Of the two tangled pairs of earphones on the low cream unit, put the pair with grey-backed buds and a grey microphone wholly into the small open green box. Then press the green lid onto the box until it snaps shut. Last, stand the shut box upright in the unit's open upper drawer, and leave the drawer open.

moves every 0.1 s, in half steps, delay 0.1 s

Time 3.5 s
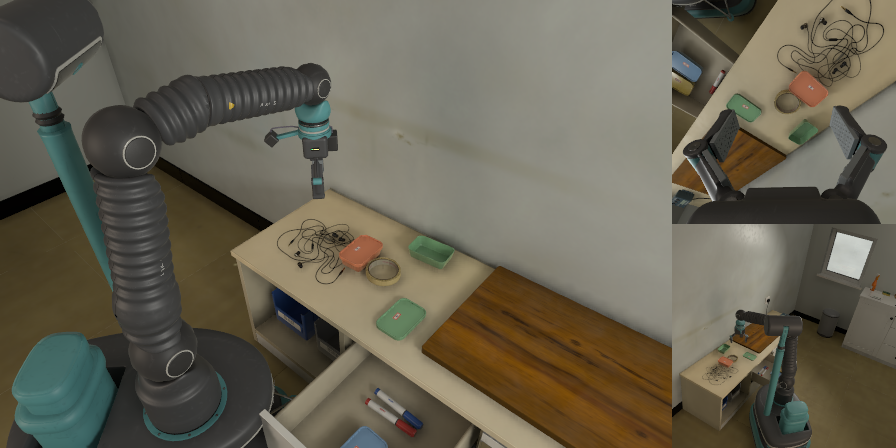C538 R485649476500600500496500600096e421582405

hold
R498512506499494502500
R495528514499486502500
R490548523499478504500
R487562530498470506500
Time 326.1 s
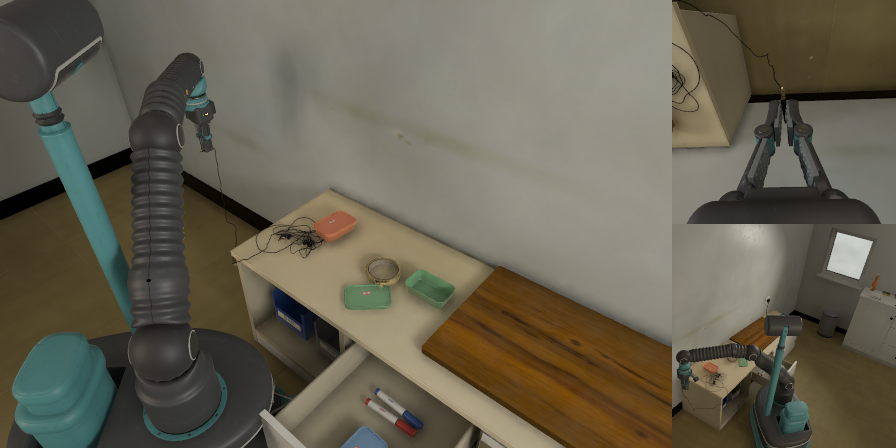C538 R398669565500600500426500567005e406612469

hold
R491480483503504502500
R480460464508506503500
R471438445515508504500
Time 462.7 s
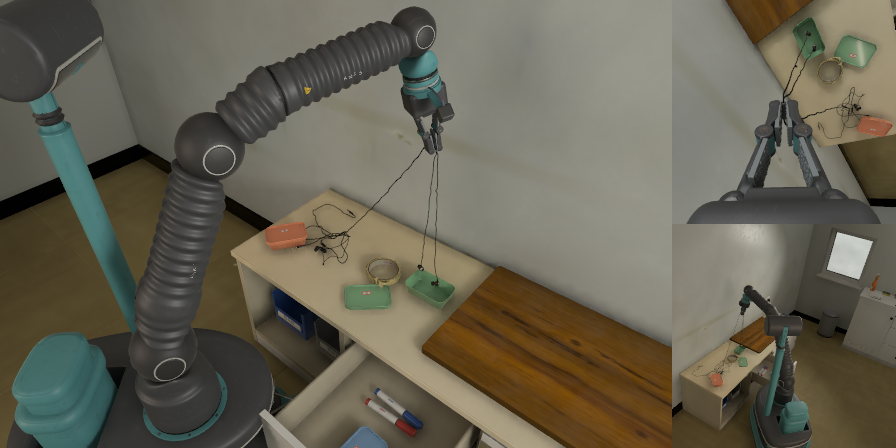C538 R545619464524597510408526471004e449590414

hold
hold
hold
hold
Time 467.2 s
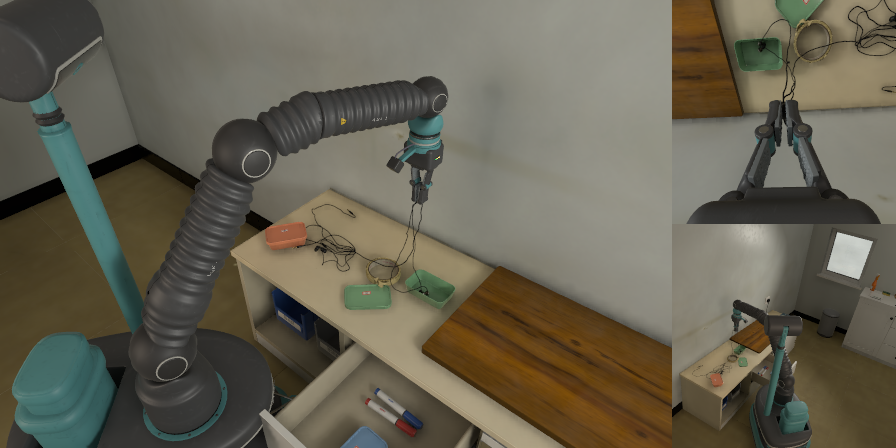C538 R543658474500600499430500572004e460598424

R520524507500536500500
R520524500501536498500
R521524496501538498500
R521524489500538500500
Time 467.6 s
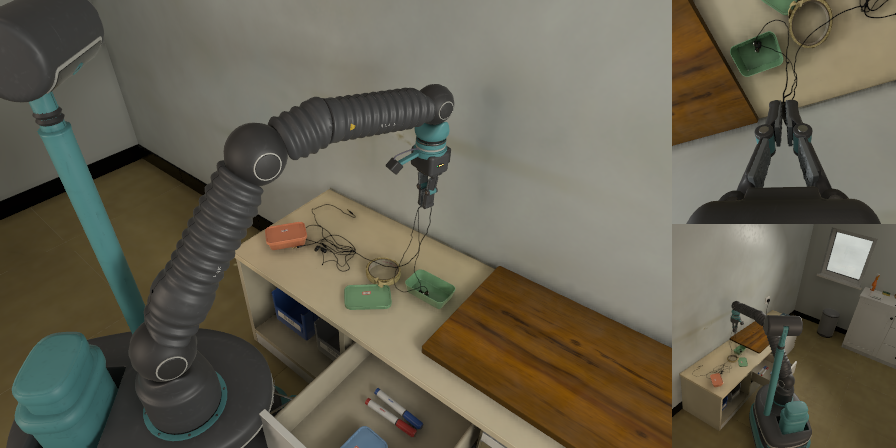C538 R547663476500600500452500588004e464601426

R523526483500538500500
R523526477500538500500
R522526474500536500500
R524524473500536500500
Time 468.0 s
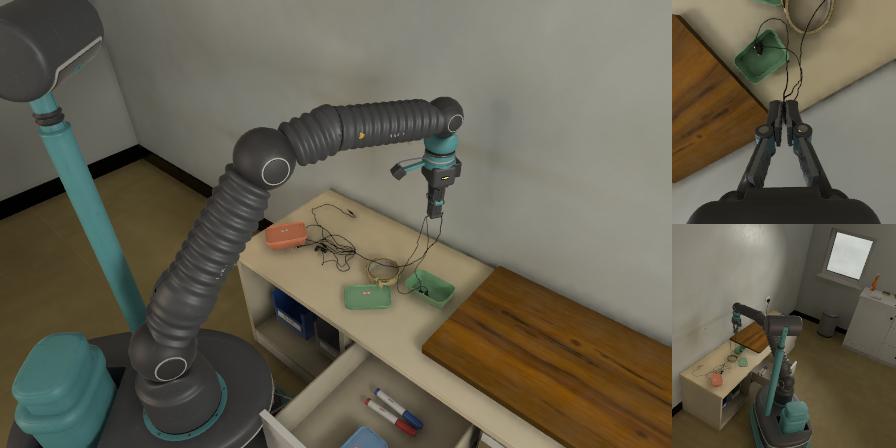C538 R552668473500600500479500598004e468603426

R524524473500538500500
R521524473500538500500
R519524475500534500500
R519520479500528500500
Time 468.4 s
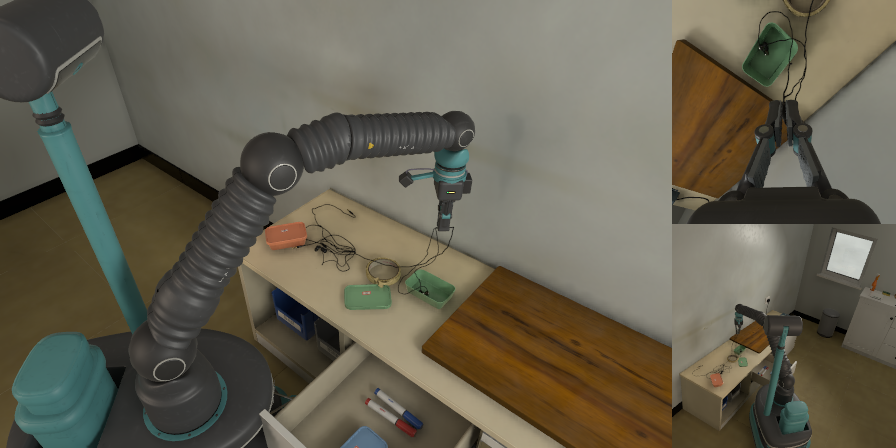C538 R556673467500600500506500600004e471604424

R512514484500520500500
R506506492500510500500
hold
hold
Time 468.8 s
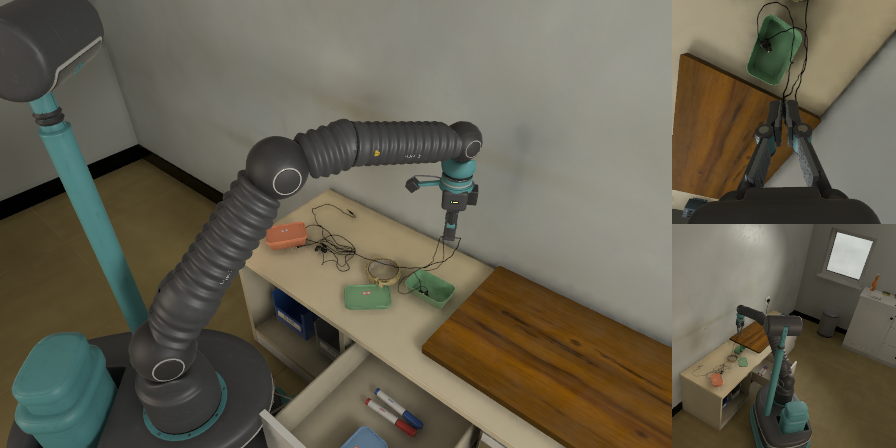C538 R559676464500600500521500598004e473606423

hold
R489474501
R477446500
R469422501
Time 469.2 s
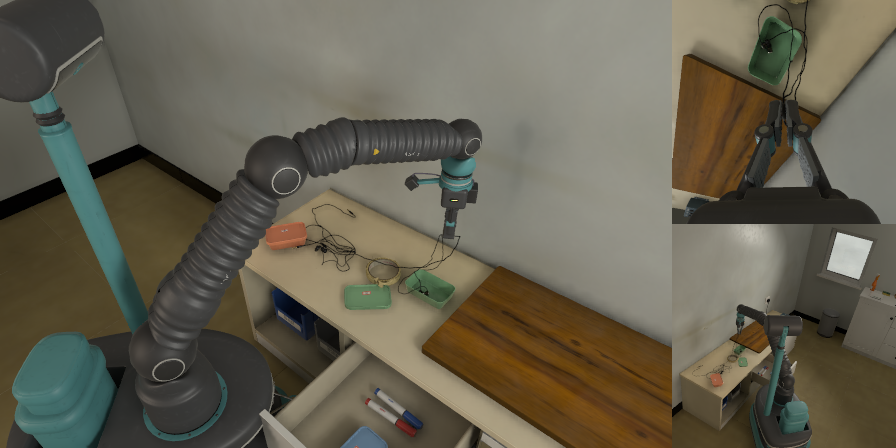C538 R558673464499600500521500598004e472605423

R464414500500500500500
R462406501
R463406499
R466410502
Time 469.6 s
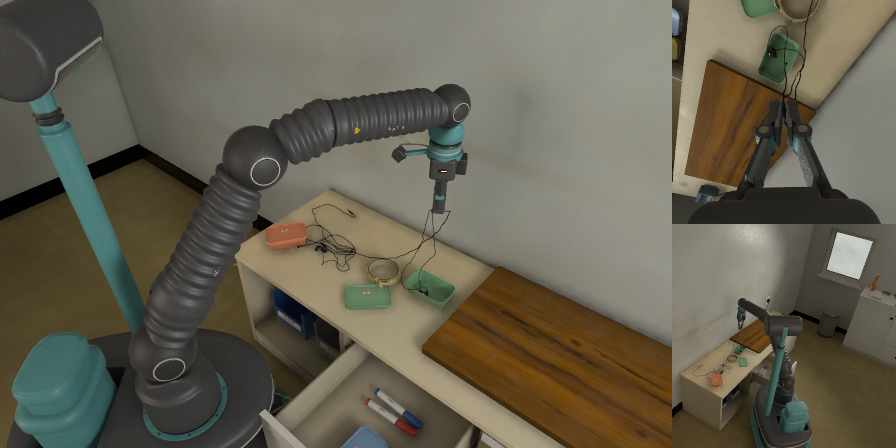C538 R550655464500600500521500598004e465599421

R470408502
R476410502
R479410501
R480412503
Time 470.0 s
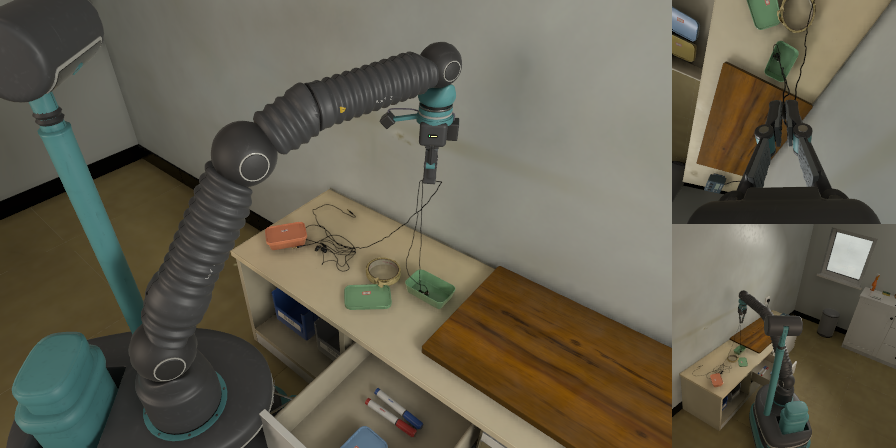C538 R544635464500600500521500598004e461597420

R478418503500502500500
R453446502500506500500
R426474501500512500500
R412492500500514500500
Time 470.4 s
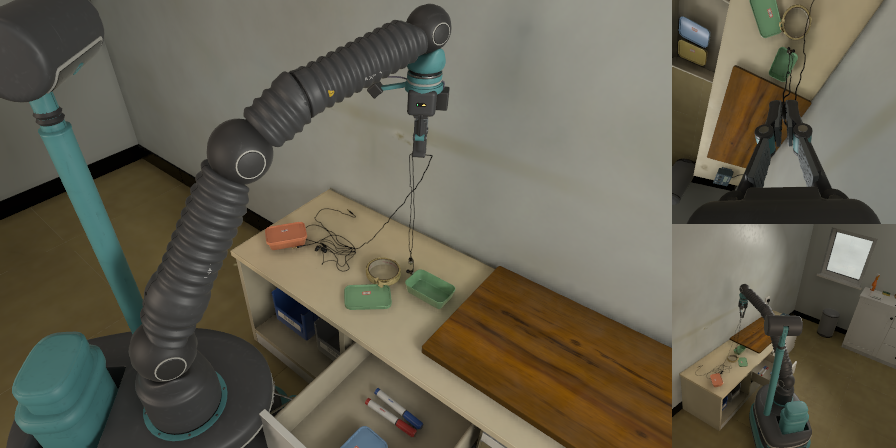C538 R536621465500600500524500597004e459596420

R410500502499516502500
R409502501499516502500
R409500501500516500500
R410500502502514501500
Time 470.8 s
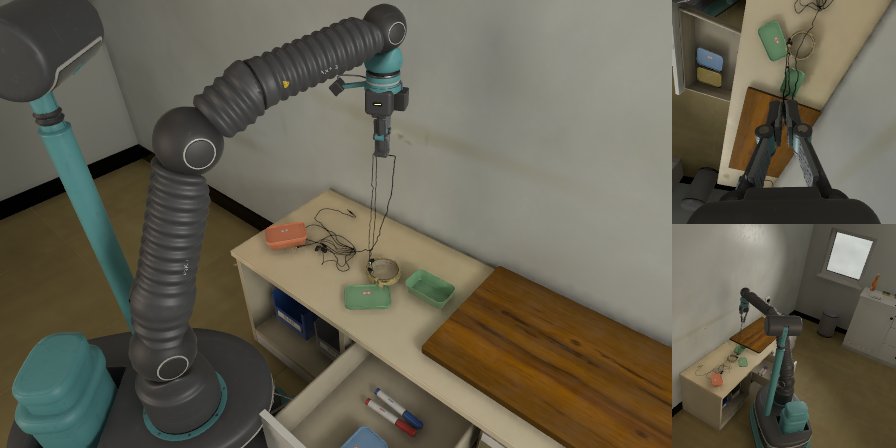C538 R517621465500600499535501594004e442587414

R411502505502514501500
R411502510502514501500
R414502517500514500500
R419504523499514502500
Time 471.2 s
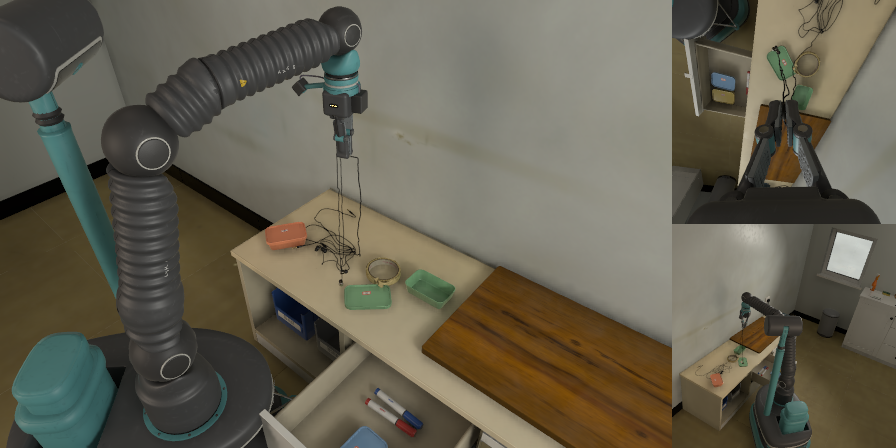C538 R498622467501600500545499589004e427583406

R422506529500514503500
R426506531502512501500
R428506535502512501500
R428508538500512500500
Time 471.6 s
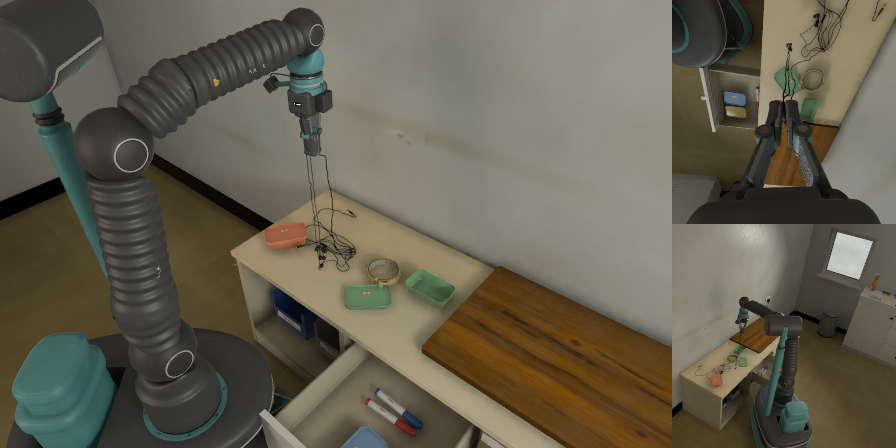C538 R482623473501600500553500585004e419581402

R430508539500512500500
R428506538502512501500
R428506538502512501500
R428508538500512503500
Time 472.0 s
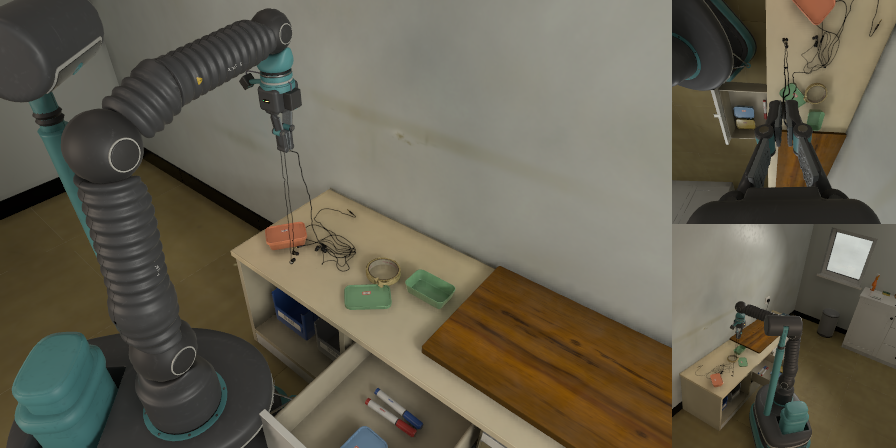C538 R467625481501600500561500580004e416581400

R431508538500510503500
R440506532502510501500
R452504526500508500500
R473502515
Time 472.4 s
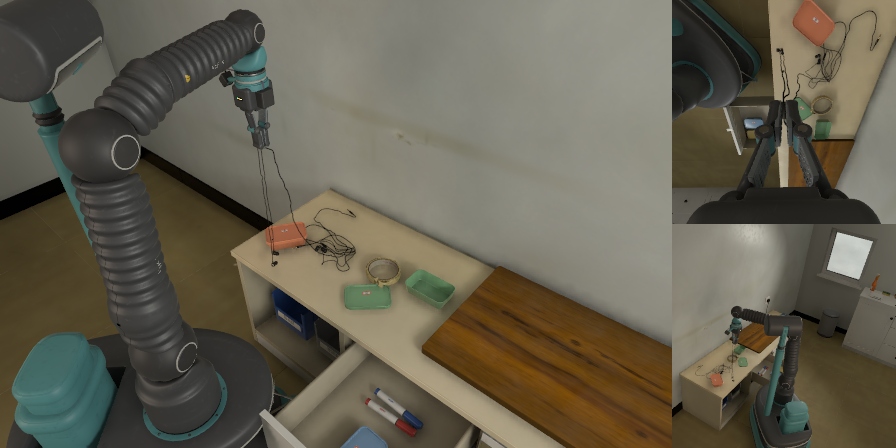C538 R453626488500600500567500575004e415581401

R491502505
R500500500502500501500
hold
hold
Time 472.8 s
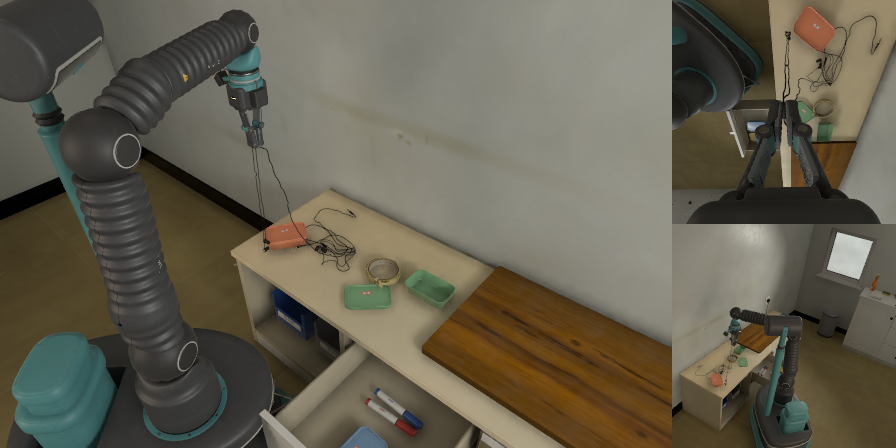C538 R451626490500600500567500574004e415581401

hold
hold
hold
hold
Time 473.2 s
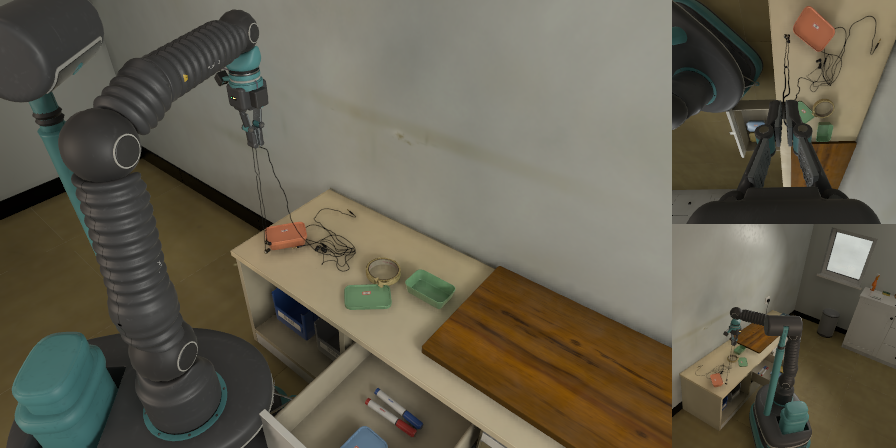C538 R451626490500600500567500574004e415581401

hold
hold
hold
hold
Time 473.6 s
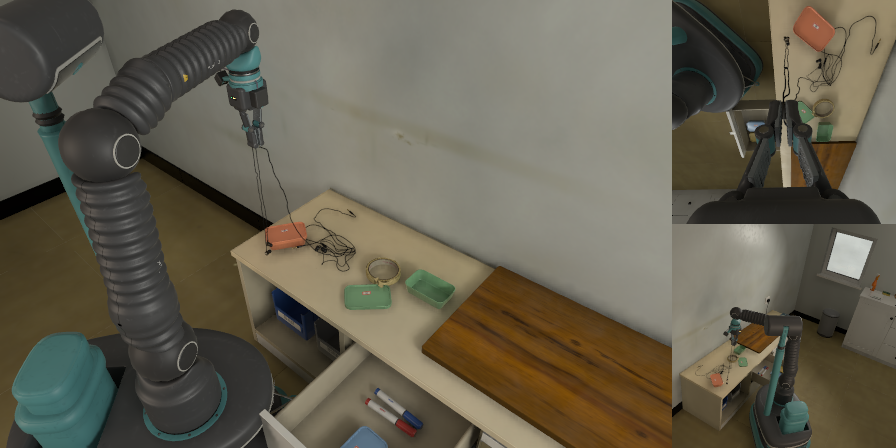C538 R451626490500600500567500574004e415581401

hold
hold
hold
hold
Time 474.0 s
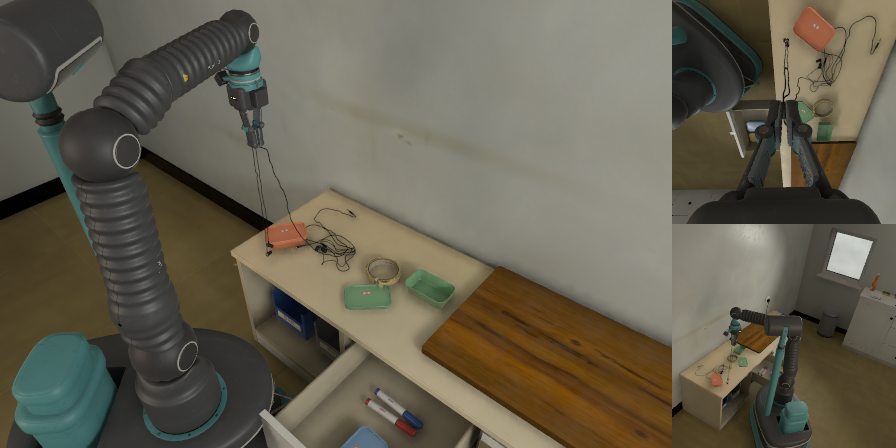C538 R451626490500600500567500574004e415581401

hold
hold
hold
hold
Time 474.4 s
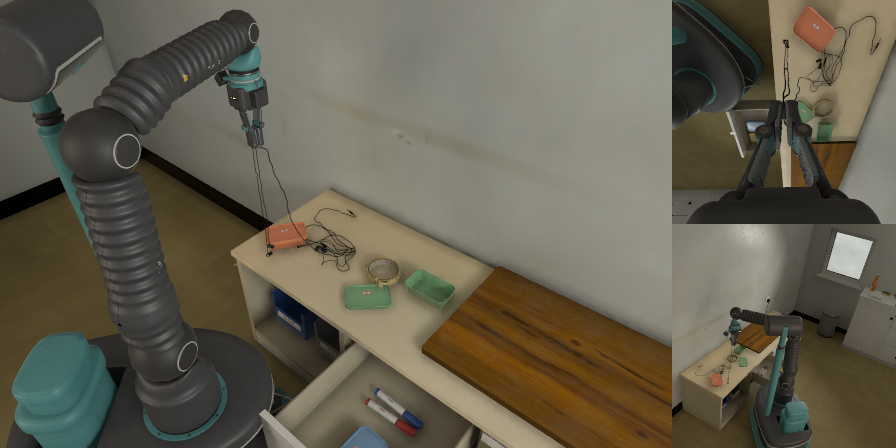C538 R451626490500600500567500574004e415581401

hold
hold
hold
hold
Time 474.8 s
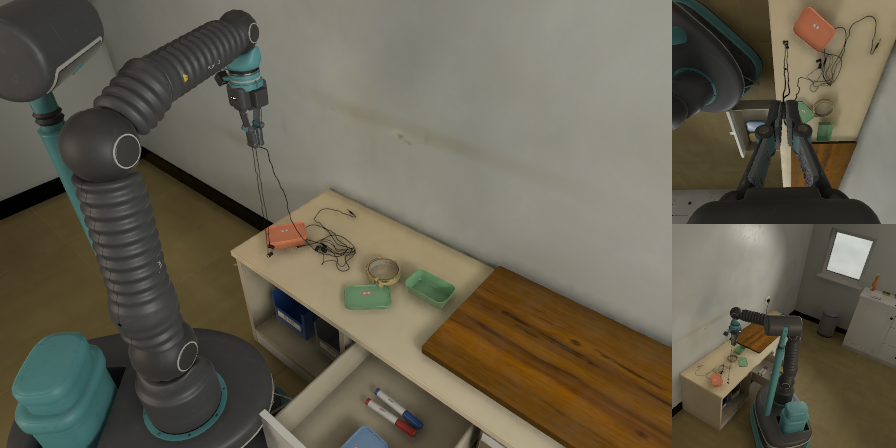C538 R451626490500600500567500574004e415581401

hold
hold
hold
hold
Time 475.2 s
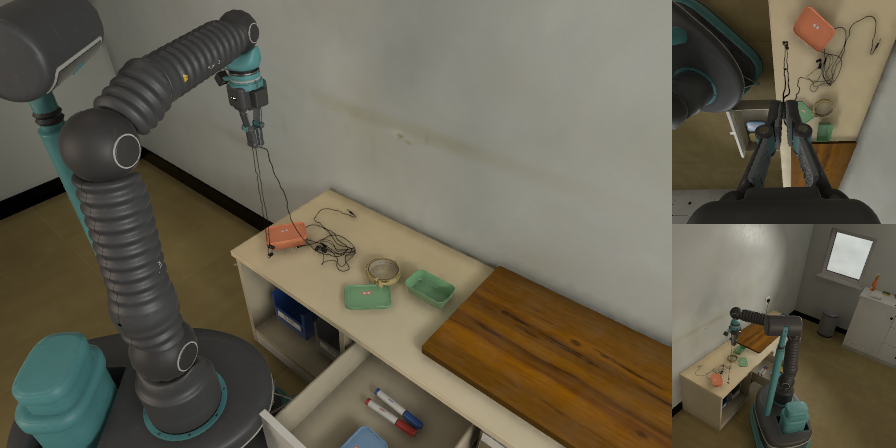C538 R451626490500600500567500574004e415581401

hold
R497522498
R496546495
R499562492
R505564486
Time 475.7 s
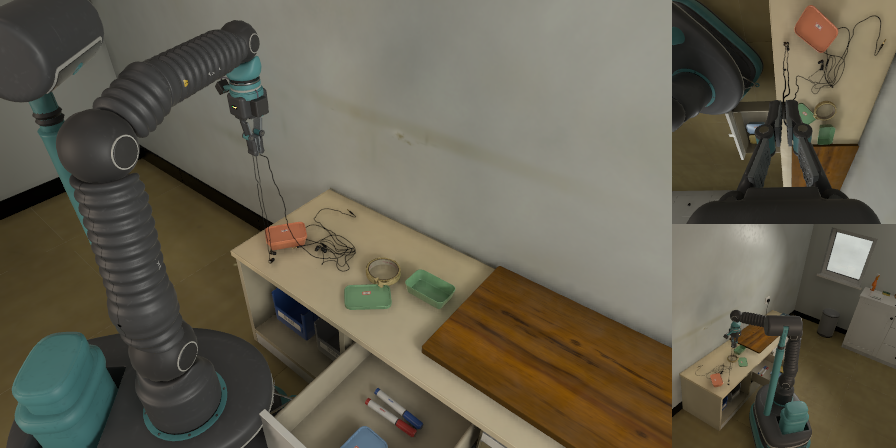C538 R451633489500600500567500574004e414581400

R519568475
R532572464
R541576456
R545576451
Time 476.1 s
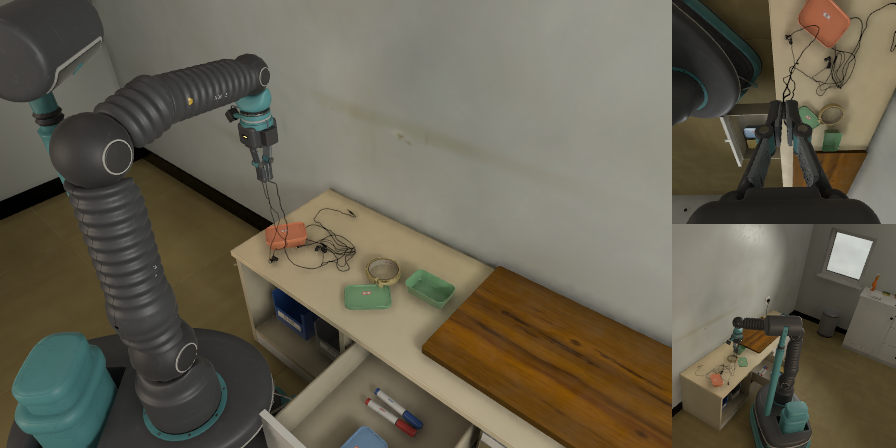C538 R455648483499600500567500574004e413581397

R549576449501502498500
R550576448498506499500
R552576449498508499500
R551576451498508499500
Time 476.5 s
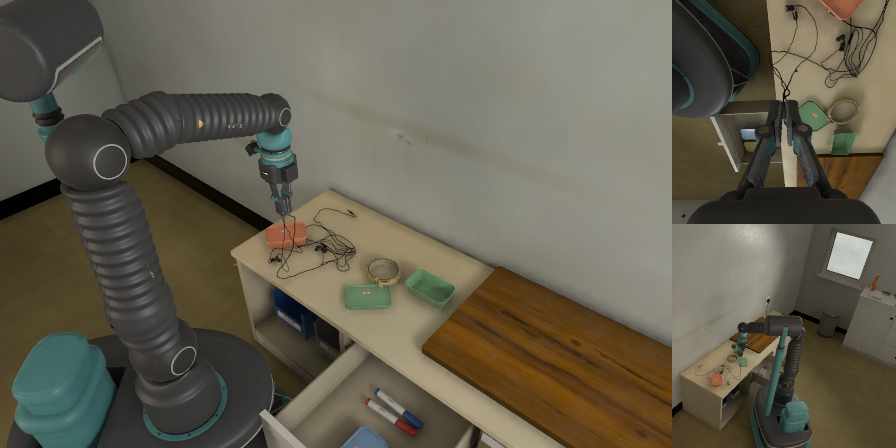C538 R466664473499600500569501572004e413581396

R551576451501510498500
R552576449501510498500
R552576449498510499500
R552576449498510499500
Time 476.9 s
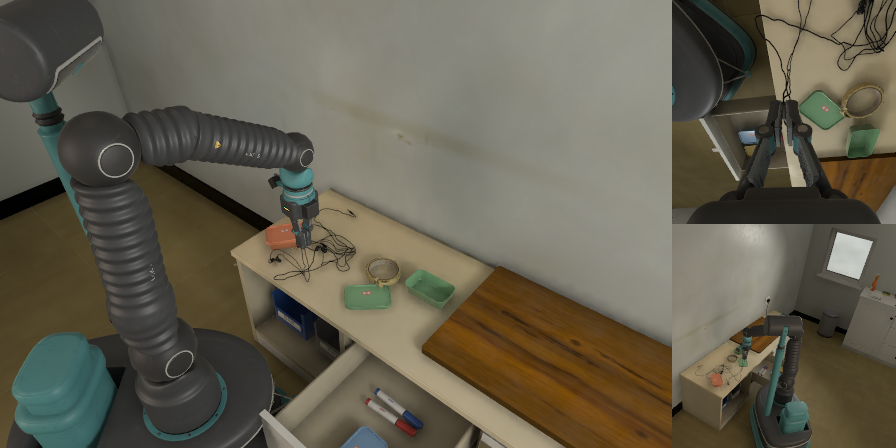C538 R477681462499600501574500567004e416581398

R551574451500510497500
R551574451500510497500
R552570452498508499500
R553564455500508500500
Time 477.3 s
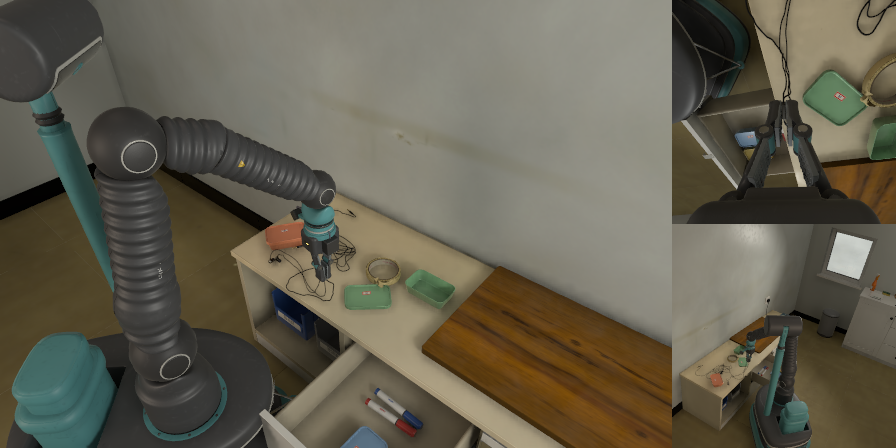C538 R487696451500600500579500562004e423582403

R550560458500510500500
R552556459498510499500
R549552462498508499500
R540548468500508497500
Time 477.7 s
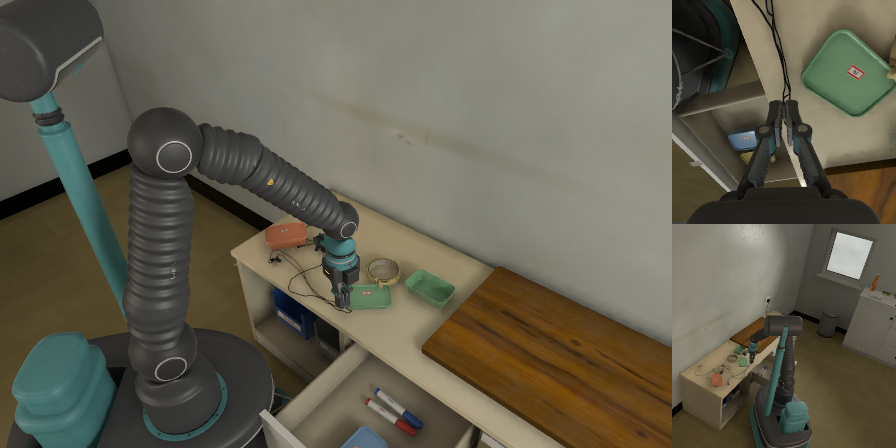C538 R498709442499600500583501556004e435584408

R525544481
R510538493
R502522497
R501506498500500500500
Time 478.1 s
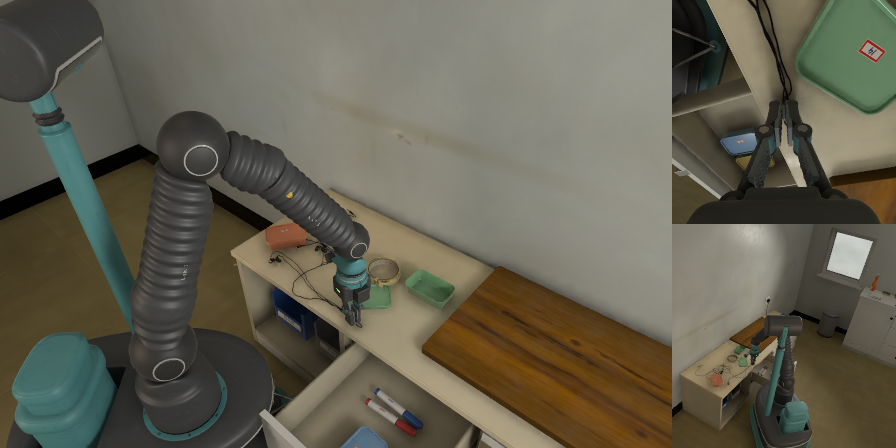C538 R502718439500600500584500554004e444587410

R500500500
hold
hold
hold
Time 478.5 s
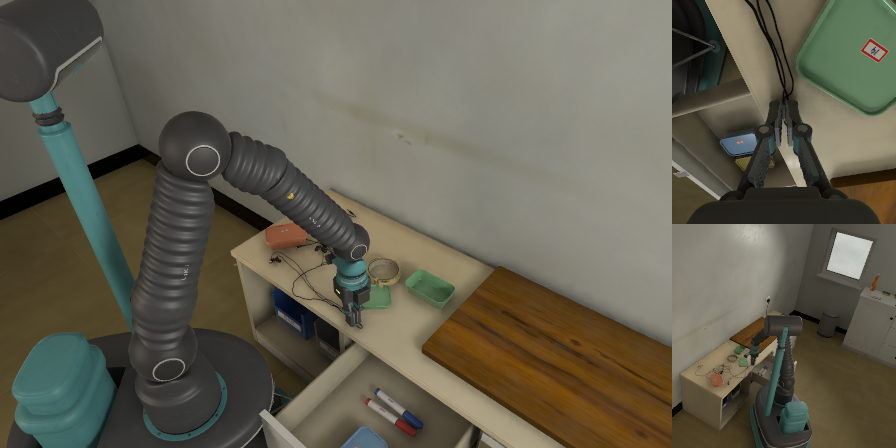C538 R502718438500600500584500554004e445588410

hold
R500500500500500500510
R500500500500500500506
hold
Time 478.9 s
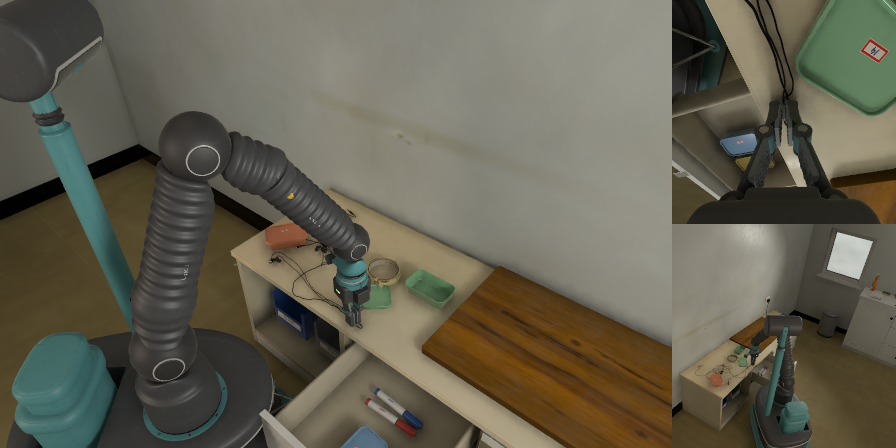C538 R502718438500600500584500554004e445588410

hold
hold
hold
R500494500
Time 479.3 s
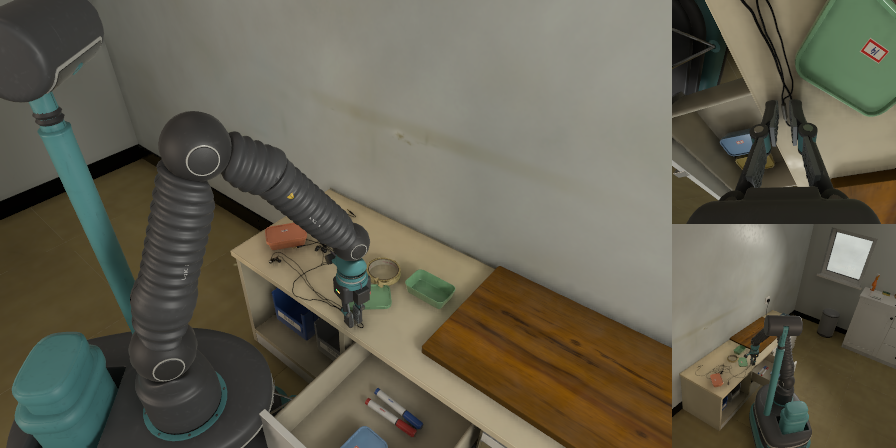C538 R502718438500600500584500554012e445588410

R500478500
R500464500
R500462500
R500466510500492500518
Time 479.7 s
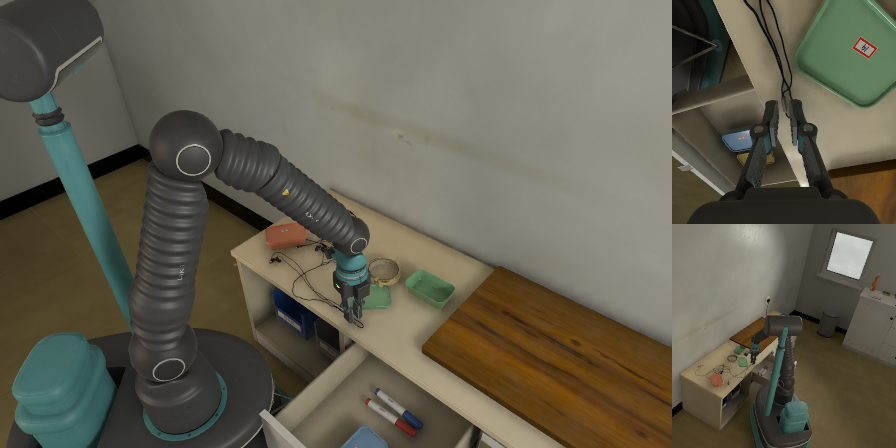C538 R502713438500600500584500554012e442586409

R502468537500468500500
R501468564500446500500
R501470581500432500500
R502472592500422500500
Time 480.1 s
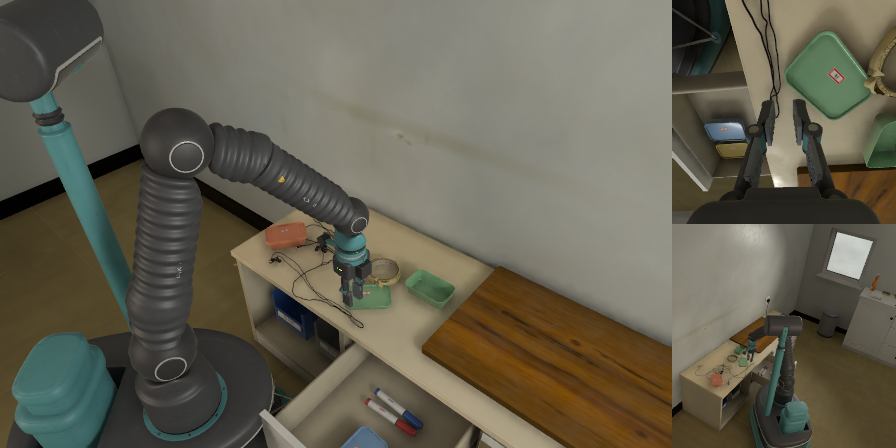C538 R503706448500600500567500575028e439586410

R504476606500414500500
R504480616502406501500
R503490624502400501500
R504500626502396501500
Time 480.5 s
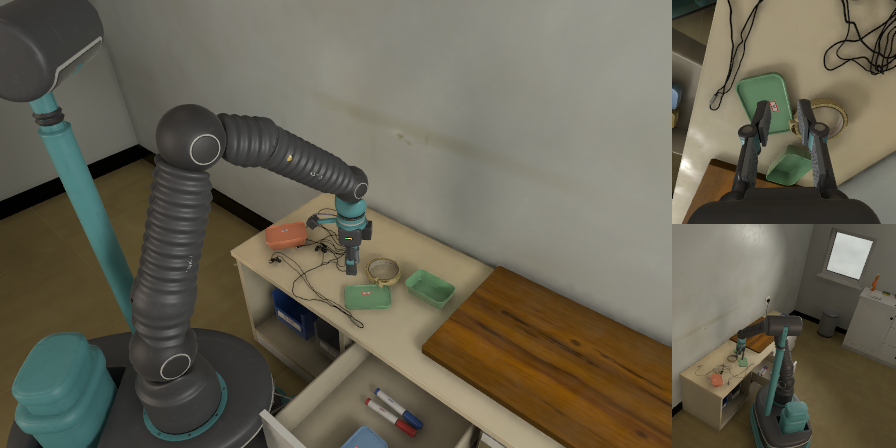C538 R503701471500600500508500600030e441588418

R505510625500398500500
R505516618500406500500
R504524604502414501500
R503528591502424501500
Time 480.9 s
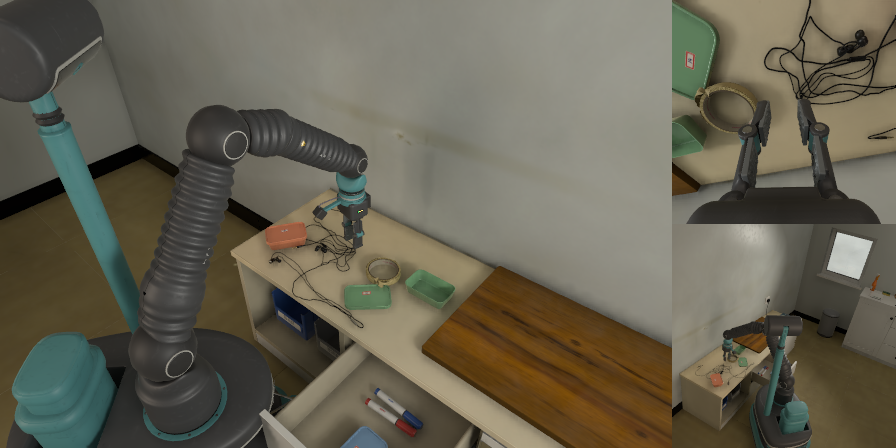C538 R504704496500600499441501580030e448595433

R505528579503432500500
R502524562503446500500
R503512532503472500500
hold
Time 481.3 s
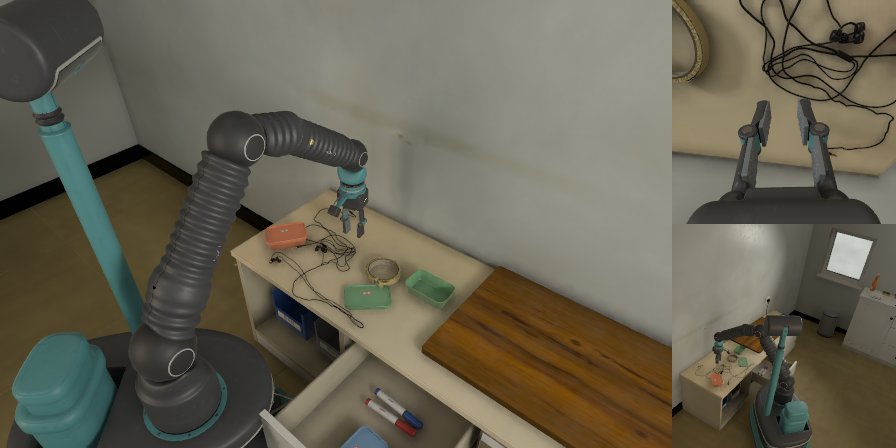C538 R505709511500600500412500547030e452603445

R501498498500500500500
hold
hold
R498502516501484498490
R498504536505464496500
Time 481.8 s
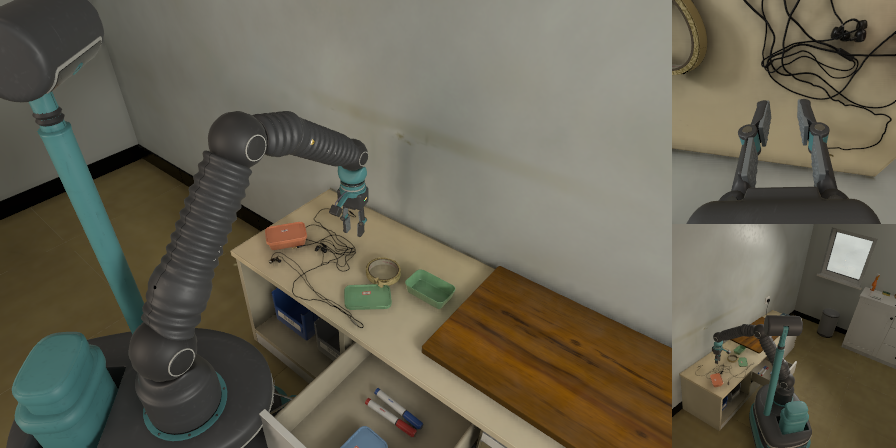C538 R505709512500600500411500546030e452604446

R496508558505444494500
R495508572506428492500
R493510585505416491500
R493508588504410488500
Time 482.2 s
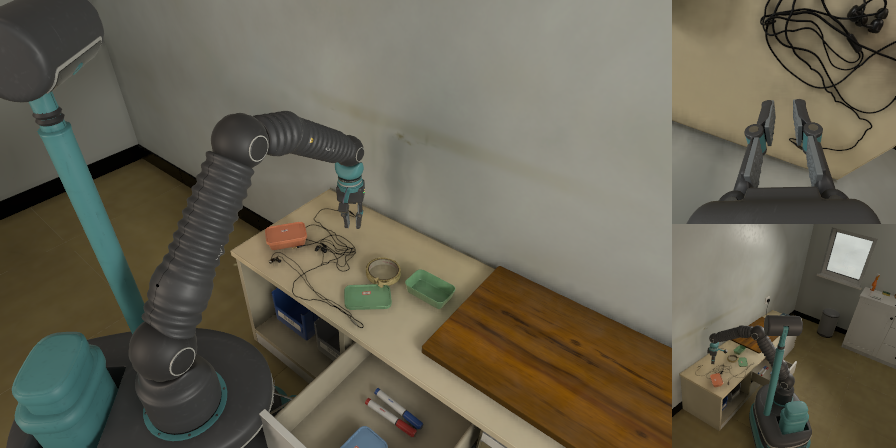C538 R504710523503600503401503510020e452608451

R493510588503412487500
R492508582501420488500
R495508569500450493500
R495506552500480497500
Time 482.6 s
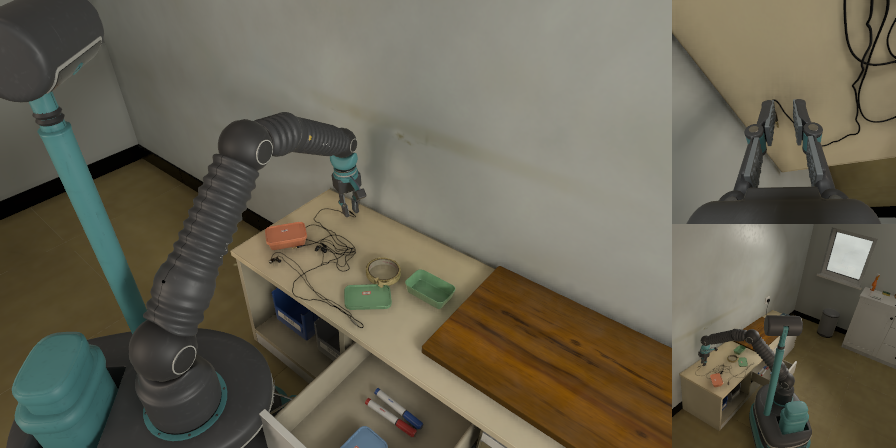C538 R503712541508599508414511450020e452616461

R498502529
R500500510
R502498501503500500500
hold
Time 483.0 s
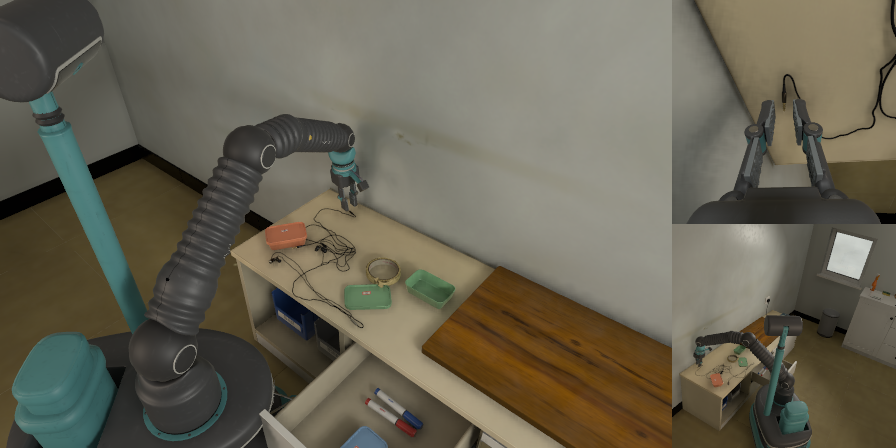C538 R502713548508599508419511443020e452620465

hold
R501510498499502502492
R503520500498504503500
R502528501498504503500
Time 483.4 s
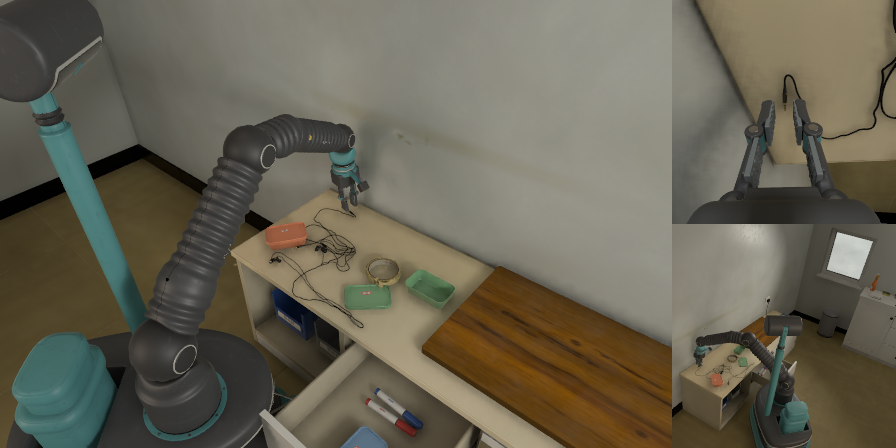C538 R502713548508599509419512443020e453620465

R502524501
R500516500
hold
R500504500500500500488
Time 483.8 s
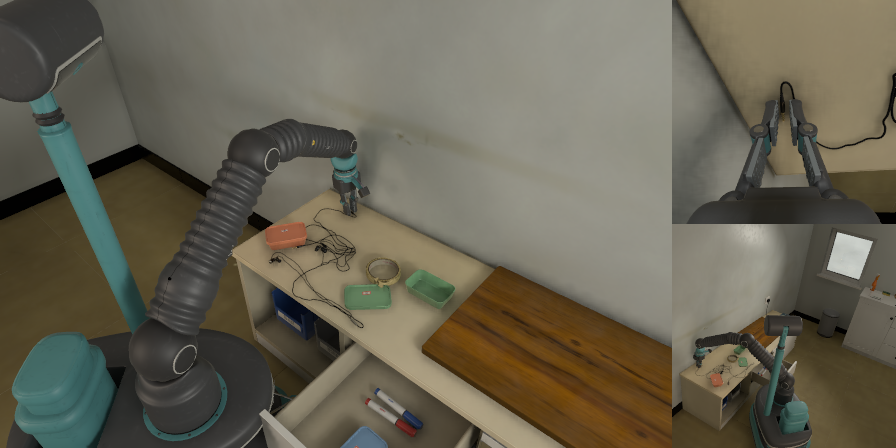C538 R503718548507599508418510444012e454623467

hold
hold
hold
hold
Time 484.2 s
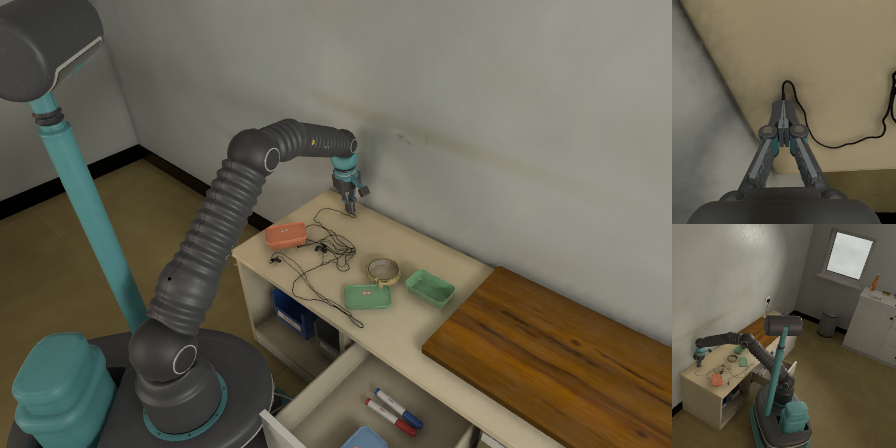C538 R503718548507599508418510444000e454623467

hold
hold
hold
R490488497500508500500
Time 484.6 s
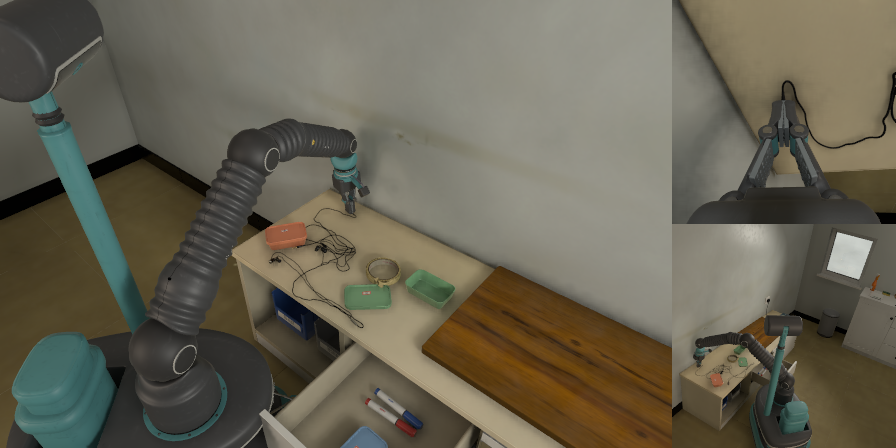C538 R503718548507599508418510444000e454623467

R480470497502518501500
R468456503500526503500
R463458509499530504500
R466468512498526503500
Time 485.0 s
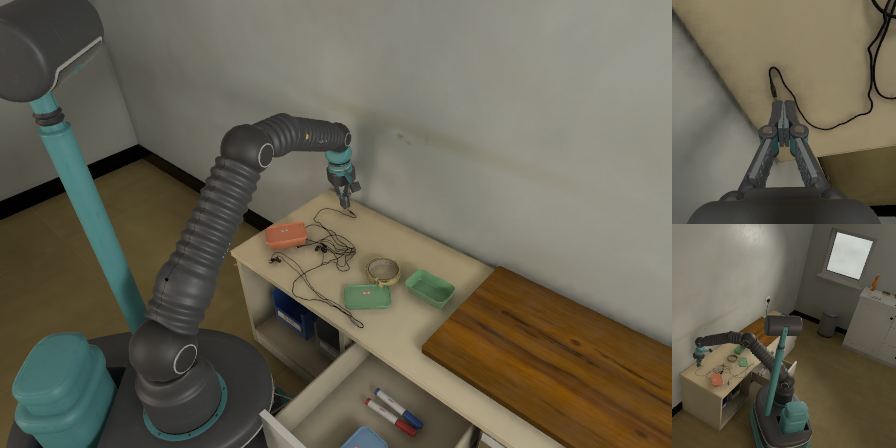C538 R498712549507600507411509456000e451620465

R482484507499514502500
hold
hold
hold
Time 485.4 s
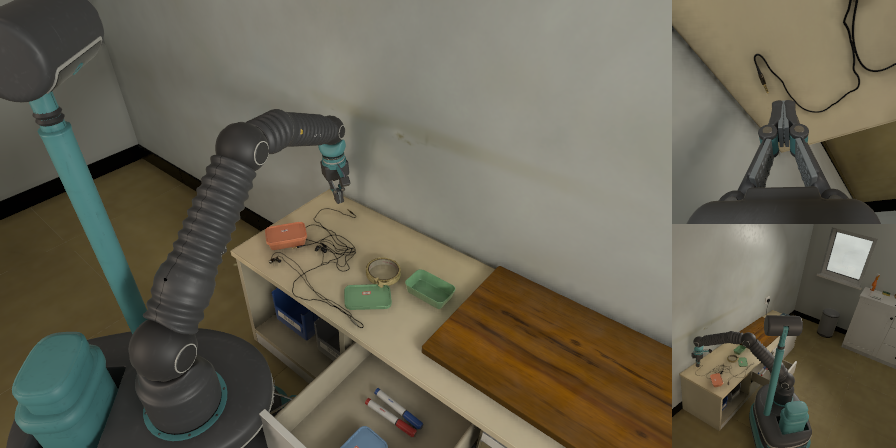C538 R494709550506600506407508465000e449619466

hold
hold
hold
hold
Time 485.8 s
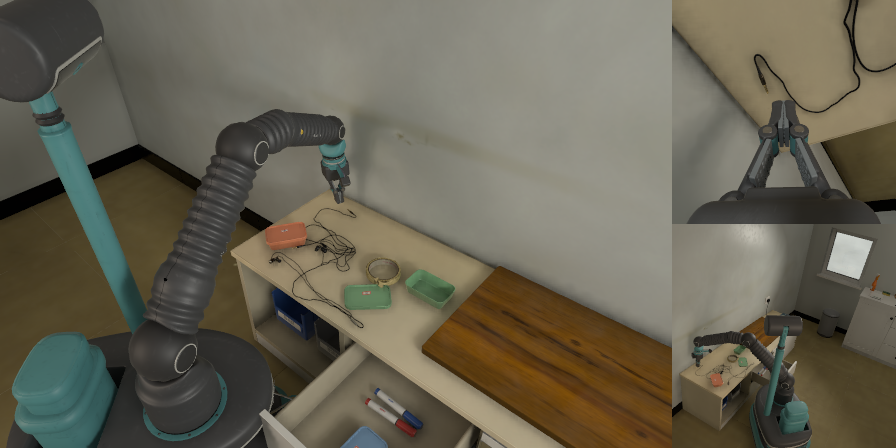C538 R494709550506600506407508464000e449619466

R498502486500508500513
R496504469502518501500
R496504456502524501500
R495504451502528501500
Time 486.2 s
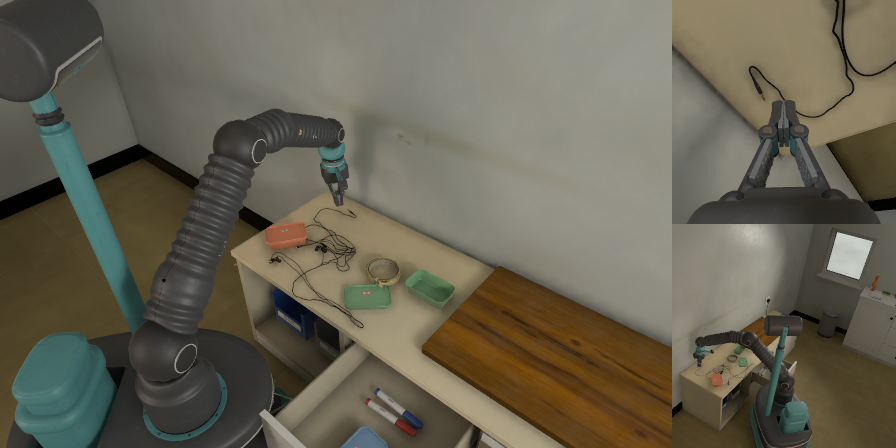C538 R494709546506600506404508472000e448617464

R495504448502530501500
R496506449503530502500
R496508449502528504500
R495506448500528503500
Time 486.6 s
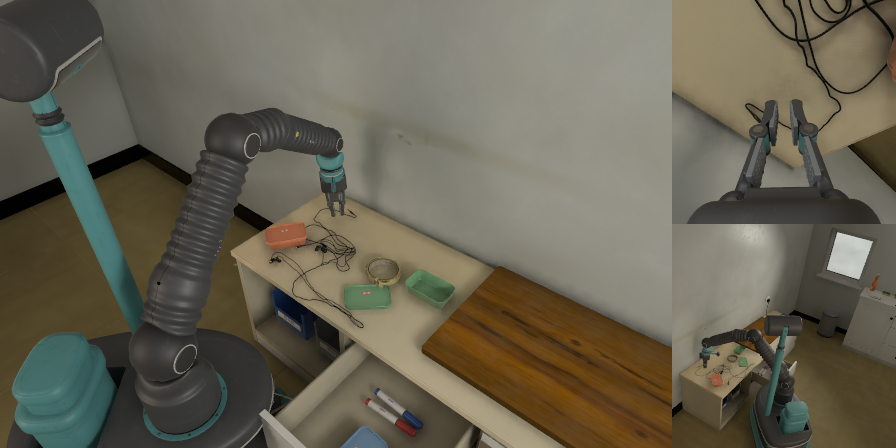C538 R493711535506600506400507494013e447610457

R495504448502530501500
R496506449502530501500
R496506449500528503500
R496506449500528503500
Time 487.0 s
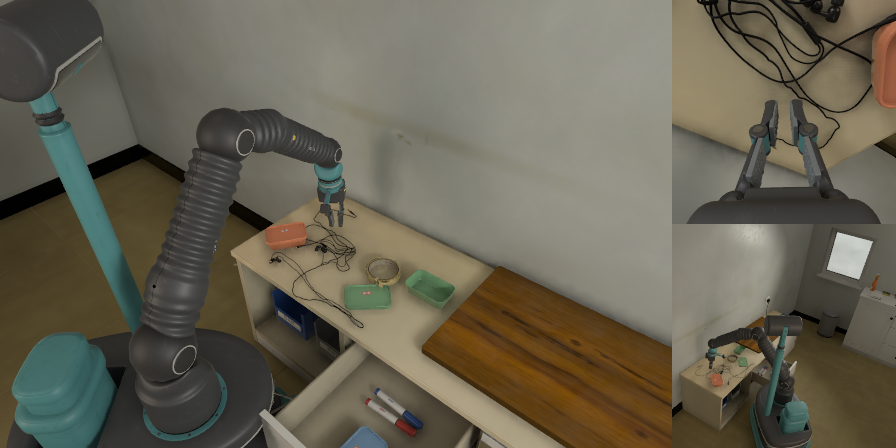C538 R492712524506600506401505515013e446604451

R495506448502530501500
R495506448502530501500
R496506449502528501500
R496506449502528501500
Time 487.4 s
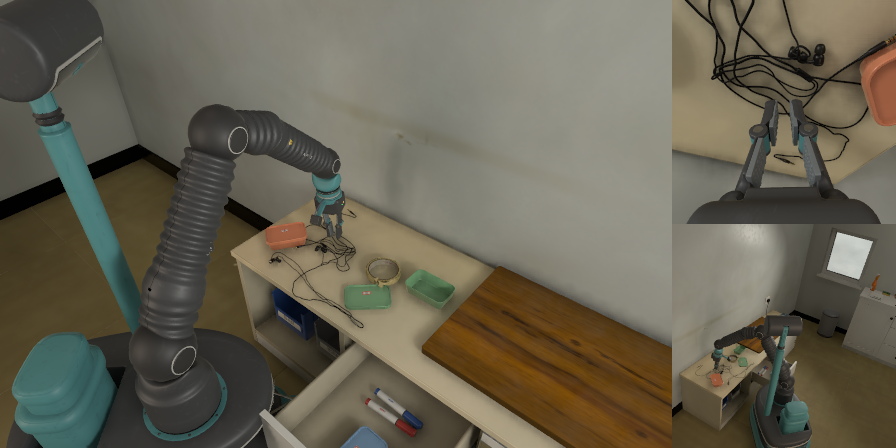C538 R491714513506600506407504536013e444600445

R495506448500530503500
R495506448502530504500
R496506449503528502500
R497506452502528501500
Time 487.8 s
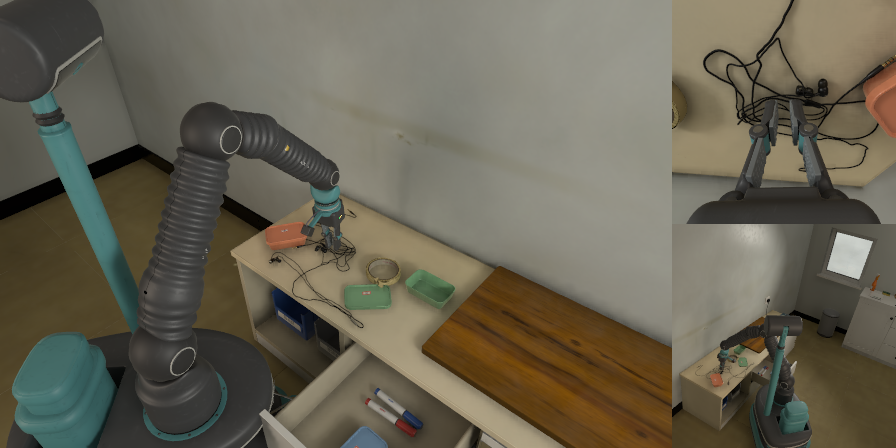C538 R490715502506600507416501555013e443596439

R496506459499524502500
R497506468499518502500
R498514483500510500500
R499520494
